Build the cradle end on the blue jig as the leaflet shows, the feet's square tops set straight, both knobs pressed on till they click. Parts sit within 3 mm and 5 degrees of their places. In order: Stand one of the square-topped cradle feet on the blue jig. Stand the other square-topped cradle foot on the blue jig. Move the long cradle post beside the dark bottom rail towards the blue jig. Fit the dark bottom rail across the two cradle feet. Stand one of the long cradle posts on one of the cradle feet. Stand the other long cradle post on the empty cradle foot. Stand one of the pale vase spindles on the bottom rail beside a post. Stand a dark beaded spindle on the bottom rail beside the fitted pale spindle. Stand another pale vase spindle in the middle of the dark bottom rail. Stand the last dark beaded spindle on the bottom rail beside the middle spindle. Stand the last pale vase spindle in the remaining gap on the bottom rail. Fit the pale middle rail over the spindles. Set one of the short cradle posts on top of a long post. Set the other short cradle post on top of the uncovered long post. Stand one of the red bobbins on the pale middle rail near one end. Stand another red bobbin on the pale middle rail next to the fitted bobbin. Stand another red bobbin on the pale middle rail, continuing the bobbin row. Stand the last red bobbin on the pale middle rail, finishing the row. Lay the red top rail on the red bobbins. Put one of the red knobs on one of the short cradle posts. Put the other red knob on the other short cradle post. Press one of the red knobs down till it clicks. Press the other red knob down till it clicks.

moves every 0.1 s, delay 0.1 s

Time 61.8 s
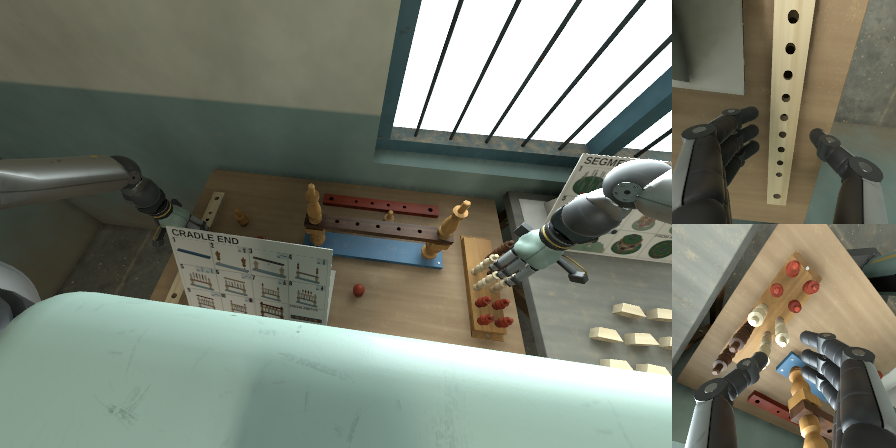C560 R610656307495600495421493440038t500472645i523527647m500527646r477527646e643549254 L379690345503600499401503513058t500539645i523463646m500463647r477464647e372564294 E508560

hold
hold
hold
R500508498
R501516498
R501521498500499500500
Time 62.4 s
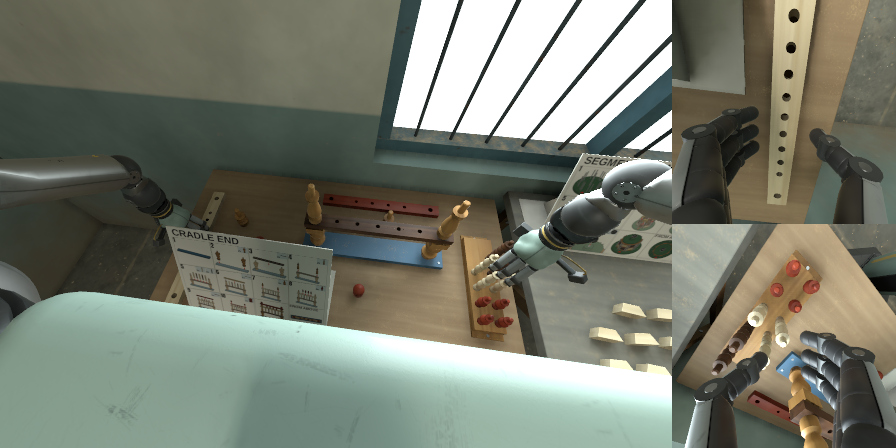C560 R610658307495600495421493440038t500472645i523527647m500527646r477527646e643550254 L379690346503600499401503513058t500539645i523463646m500463647r477464647e372564294 E508560

R501521499501499500500
R501519498
R500515498
R500508499
hold
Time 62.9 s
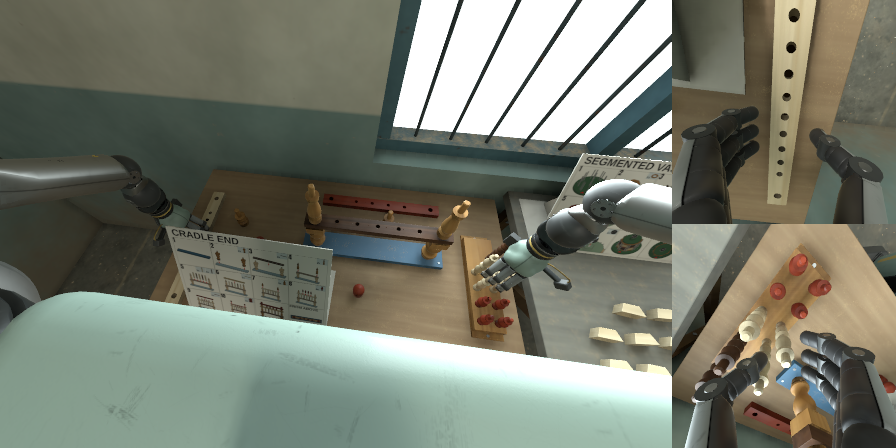C560 R610668307495600495421493439038t500472645i523527647m500527646r477527646e642553257 L379690346503600499401503513058t500539645i523463646m500463647r477464647e372564294 E508560

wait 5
R501499500
hold
hold
hold
Rt500508500i500496501m500496501r500496501
Ri500493499m500494499r500493499
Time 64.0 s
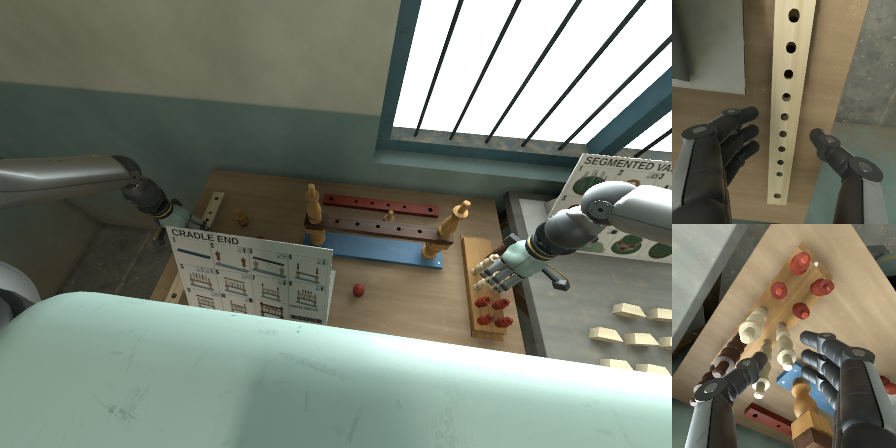C560 R610669307495600496421493439038t500472645i523527647m500527646r477527646e642554257 L379690346503600499401503513058t500539645i523463646m500463647r477464647e372564294 E508560

Rt500508500i500493499m500493499r500493499
Rt500506500i500492498m500493499r500492499
Ri500493499m500494499r500494499
Ri500494499m500494499r500494499
Ri500494499m500494499r500493499
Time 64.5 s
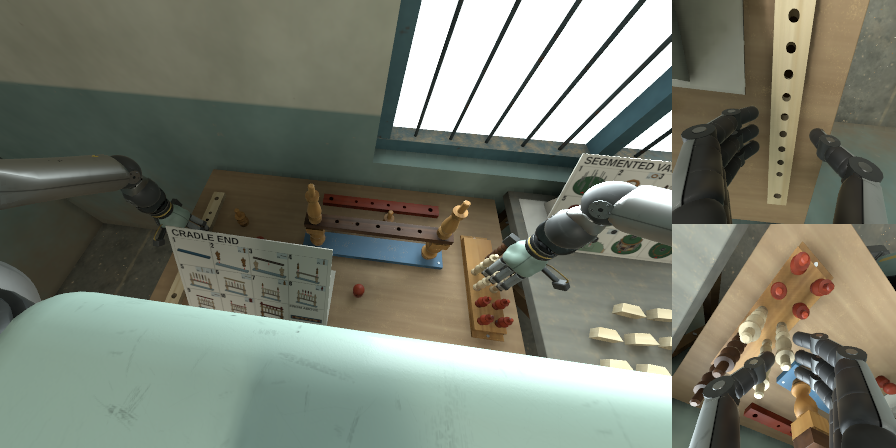C560 R610669307495600496421493439020t500481645i523518645m500519646r477518646e642554257 L379690346503600499401503513058t500539645i523463646m500463647r477464647e372564294 E508560

Rt500502500i500494499m500494499r500494499
Rt500503500i500494499r500494499
Rt500505499i500494498r500494498
Rt500506498i500494498r500494498
Rt500507498i500494498r500494498
